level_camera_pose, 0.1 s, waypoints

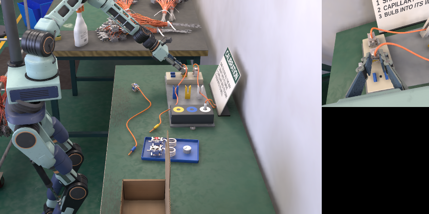R 124 1008 2104, 74 67 4, 5 0 -100, 22. Base. Camera 1887, 1 51 86, 100 -2 0
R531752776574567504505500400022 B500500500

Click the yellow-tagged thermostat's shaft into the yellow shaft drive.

R531752776575567503505499400042
